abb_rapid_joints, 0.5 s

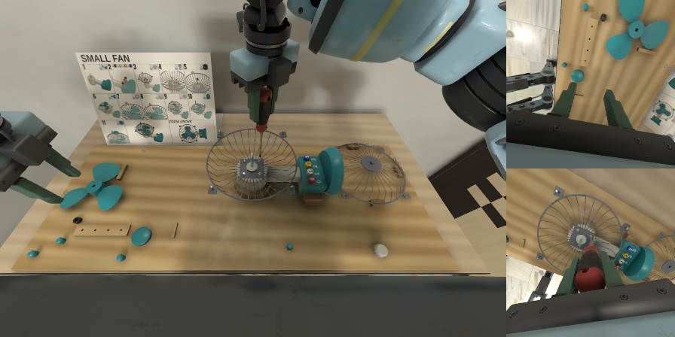R joints 129 13 -81 83 -83 102 -147, 522 -19 273, 1 1 -100, 63 -78 0, 32. L joints 105 77 -57 130 99 -106 -37, 370 352 227, -1 0 -100, 100 -1 -1, 46. Torso joints 365. Base. Head 0 55. Camera 202 0 515, 58 0 -82, 0 -100 0
T_ROB_R: MoveAbsJ [129.0,12.6,-80.5,82.9,-83.0,101.6,-147.3], vmax, fine, tool0;
T_ROB_R: g_MoveTo 32.5;
T_ROB_L: MoveAbsJ [104.6,76.9,-56.6,130.1,99.5,-106.4,-36.9], vmax, fine, tool0;
T_ROB_L: g_MoveTo 45.7;
Set_torso [364.5];
Set_base [0.0,0.0,0.0];
Set_head [0.1,54.7];

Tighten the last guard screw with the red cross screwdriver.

T_ROB_R: MoveAbsJ [128.0,12.9,-81.1,83.8,-83.8,100.6,-146.9], vmax, fine, tool0;
T_ROB_R: g_MoveTo 0.0;
